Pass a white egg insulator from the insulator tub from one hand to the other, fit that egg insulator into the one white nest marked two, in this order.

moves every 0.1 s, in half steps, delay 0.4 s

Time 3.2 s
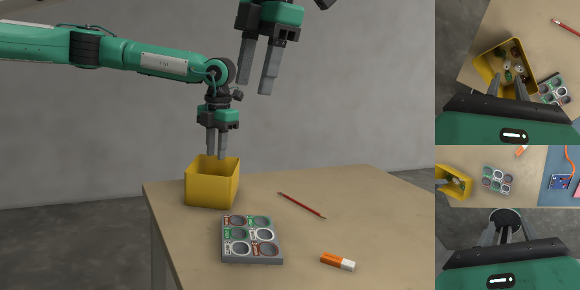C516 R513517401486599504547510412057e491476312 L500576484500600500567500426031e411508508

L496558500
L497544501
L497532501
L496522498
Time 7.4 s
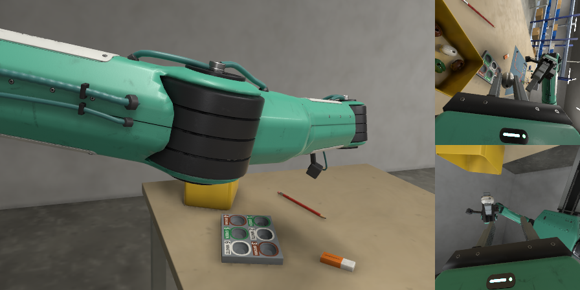C516 R509544438415515551456534417057e494520341 L501553459573541446518411457025e377532528

R497508516503508519500 L494486482486500481500
R499506508502506512500 L496488490492500488500
R498502504502504505500 L498492495496500494500
L497496497
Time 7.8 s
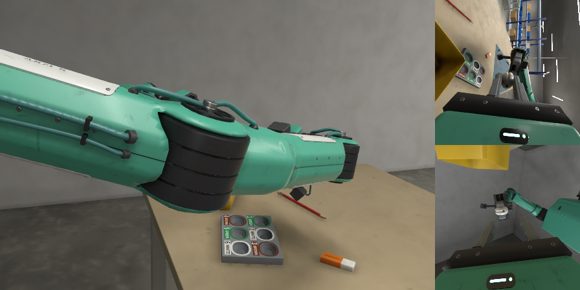C516 R509548444419495558443527422057e492529345 L501549453579517441498404471025e373544525

hold
hold
hold
hold
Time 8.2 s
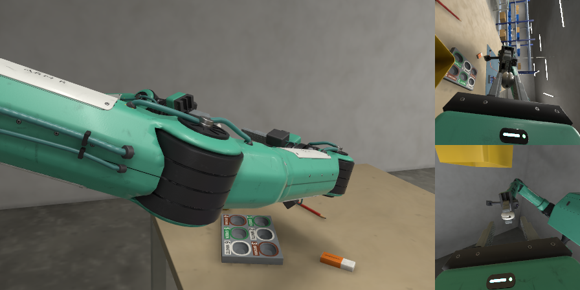C516 R509549445421490560439524424057e491532346 L500548452580510440493404475025e372550522

hold
L499498497
R497496497 L500498496
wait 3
R492496503500498500500
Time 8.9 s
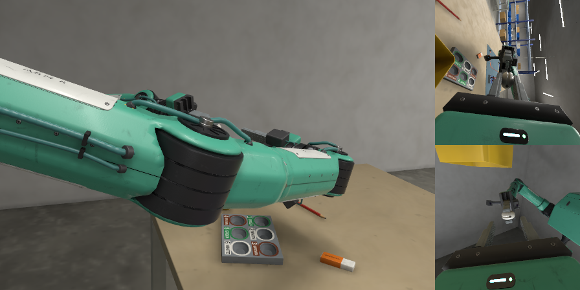C516 R509549445421490560439524424057e491532346 L501548452580510440493404475025e372550522

R483494508497494501500
R474492515496492500500
R470488520496490500500
R470488520496492500500e500490526
R471492518497494501500e498492519
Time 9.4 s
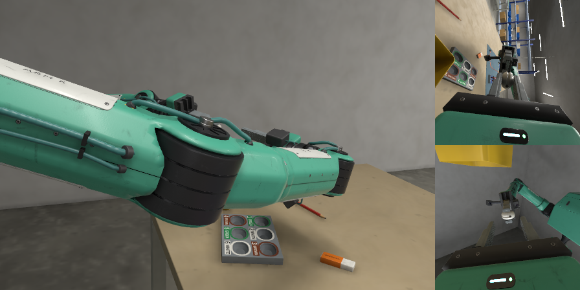C516 R509549446420490559440524423057e491532347 L501548452580510440493404475025e372550522

R472494514
R476494511
R483494508
R490496504
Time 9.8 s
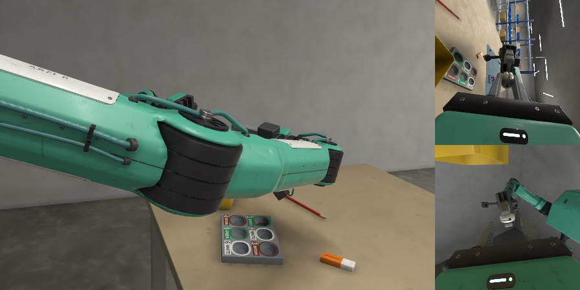C516 R503547450417492554445521419057e491530350 L501548452580510440493404475025e372550522

hold
hold
R496498498500500500460
R496498498500500500460
